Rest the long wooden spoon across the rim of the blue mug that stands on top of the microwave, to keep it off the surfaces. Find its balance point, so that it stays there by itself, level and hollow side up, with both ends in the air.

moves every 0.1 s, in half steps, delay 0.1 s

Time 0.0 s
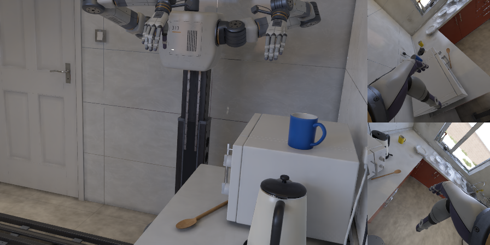C515 R473534645500600500469500405096t515488623i521606624m504606625r487607622l472604602e400492690 L580536633500600500531500595096t515512623i521394624m504394625r487393622l472396602e638496721

hold
Lm500502500
Li498500500m500519499r500511501l500502501
Li496500500m500544485r500542494l502524507
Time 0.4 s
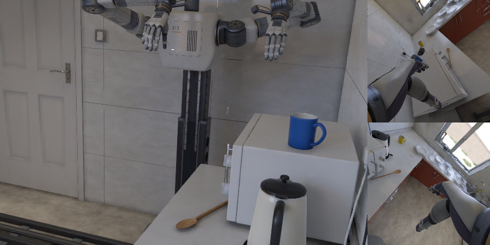C515 R473534645500600500469500405096t515488623i521606624m504606625r487607622l472604602e400492690 L580536633500600500531500595096t515512623i521394624m504395625r487393622l472396602e638496721

Li495500500m501555462r502563467l506554496
Lm502541456r503551448l507561468
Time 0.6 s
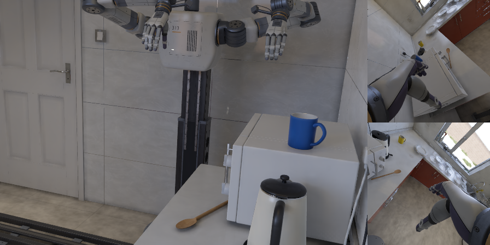C515 R473534645500600500469500405096t515488623i521606624m504606625r487607622l472604602e400492690 L580536633500600500531500595092t515512623i519394624m504416623r487409622l472402605e638496721

Li498500500m502518469l505539455
Lm501504487l501511465
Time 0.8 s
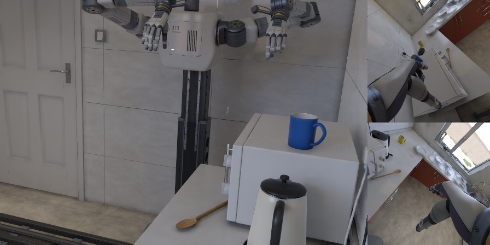C515 R473534645500600500469500405096t515488623i521606624m504606625r487607622l472604602e400492690 L580536633500600500531500595072t515512623i516396624m505454585r490459581l478458587e638496721

Lm501501493l500499483
Lm500500495r500500495
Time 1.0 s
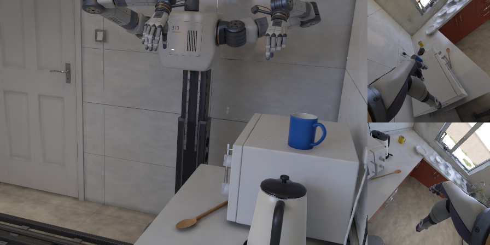C515 R473534645500600500469500405096t515488623i521606624m504606625r487607622l472604602e400492690 L580536633500600500531500595072t515512623i516395624m506456579r490460571l478461564e638496721

Ll501500497 B500500497
B500501491
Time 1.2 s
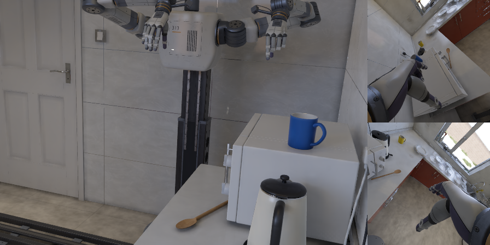C515 R473534645500600500469500405096t515488623i521606624m504606625r487607622l472604602e400492690 L580536633500600500531500595072t515512623i516395624m506456575r490460568l478461561e638496721

B500503482
B500505472
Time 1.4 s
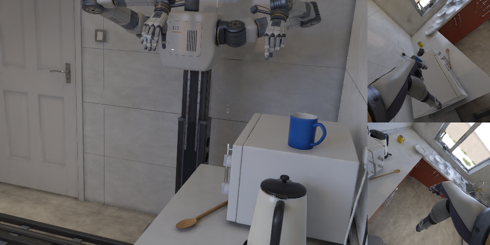C515 R472534646500600500467500406096t515488623i521606624m504606625r487607622l472604602e400492691 L578536631500600500533500594072t515512623i516395624m506456574r490460567l479461560e638496719

B500506462
B500507454
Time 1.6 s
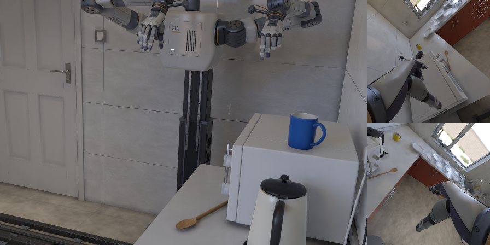C515 R468534647500600500463500407096t515488623i521606624m504606625r487607622l472604602e398492695 L573536628500600500537500593072t515512623i516395624m506456574r490460567l479461560e637496714

B499508447
B498510440
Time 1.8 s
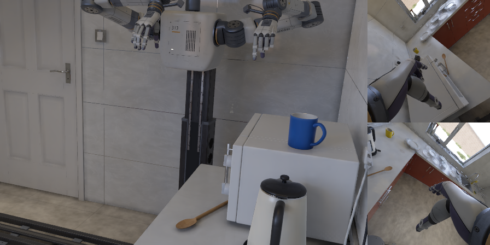C515 R462534650500600500456500410096t515488623i521606624m504606625r487607622l472604602e396492702 L565536623500600500544500590072t515512623i516395624m506456574r490460567l479461560e636496705

B498511434
B498512429
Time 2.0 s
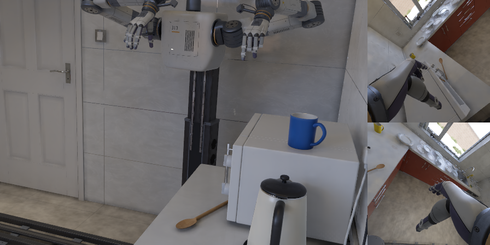C515 R455534655500600500448500415096t515488623i521606624m504606625r487607622l472604602e394492713 L555536618500600500552500585072t515512623i516394624m506456574r490460567l479461560e633496693

B497512424
B496513421
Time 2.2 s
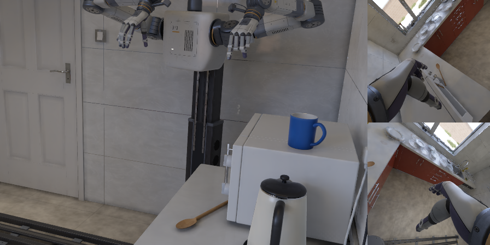C515 R447534661500600500439500421096t515488623i521606624m504606625r487607622l472604602e393492724 L543536613500600500562500579072t515512623i516394624m506456574r490460567l479461560e629496680

B495513421
B494512419
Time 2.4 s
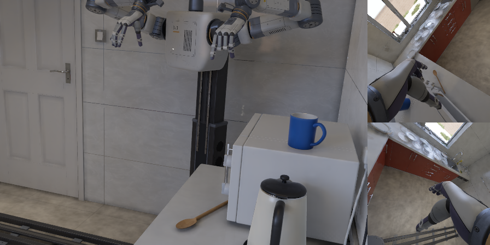C515 R439534669500600500430500429096t515488623i521606624m504606625r487607622l472604602e394492738 L529536610500600500571500571072t515512623i516394624m506456574r490460567l479461560e622496666

B494512419
B493512419
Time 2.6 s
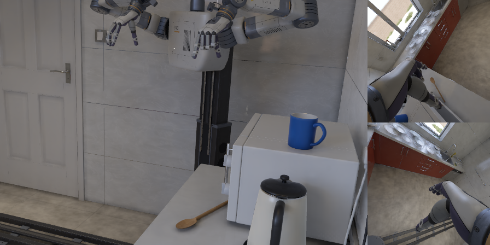C515 R433534678500600500421500438096t515488623i521606624m504606625r487607622l472604602e396492753 L515536609500600500579500562072t515512623i516394624m506456574r490460567l479461560e614496653

B492511422
B492510426
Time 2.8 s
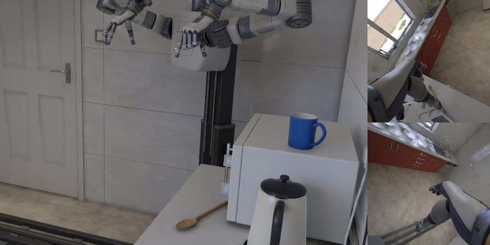C515 R428534689500600500414500448096t515488623i521606624m504606625r487607622l472604602e401492767 L500536610500600500586500552072t515512623i516394624m506456574r490460567l479461560e605496641

B492508431
B493507437
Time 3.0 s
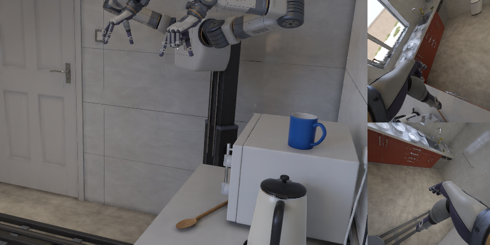C515 R425534699500600500409500458096t515488623i521606624m504606625r487607622l472604602e406492780 L488536612500600500591500542072t515512623i516394624m506456574r490460567l479461560e595496632

B493506443
B494505450
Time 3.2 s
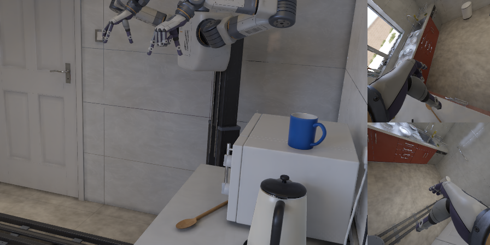C515 R423534708500600500406500467096t515488623i521606624m504606625r487607622l472604602e412492791 L478536616500600500594500533072t515512623i516394624m506456574r490460567l479461560e585496625

B495504457
B496503467
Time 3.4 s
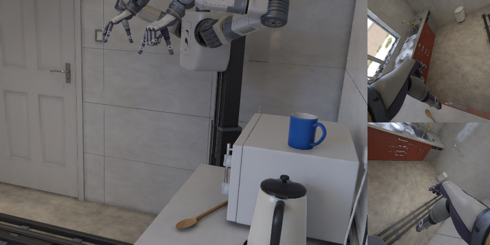C515 R422534716500600500404500474096t515488623i521606624m504606625r487607622l472604602e418492799 L470536620500600500597500526072t515512623i516394624m506456574r490460567l479461560e577496620

B497502475
B498501485
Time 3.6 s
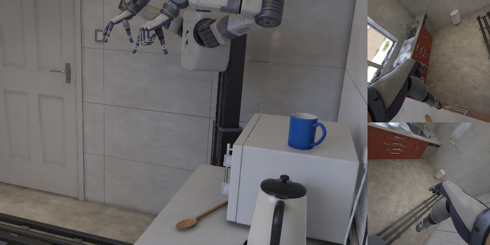C515 R422534720500600500402500478096t515488623i521606624m504606625r487607622l472604602e422492805 L465536622500600500598500522072t515512623i516394624m506456574r490460567l479461560e572496618

B499500494
hold
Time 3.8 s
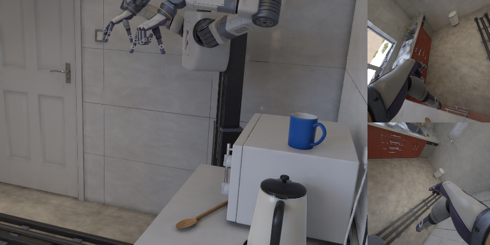C515 R422534722500600500402500480096t515488623i521606624m504606625r487607622l472604602e424492808 L463536624500600500598500520072t515512623i516394624m506456574r490460567l479461560e569496617

hold
hold
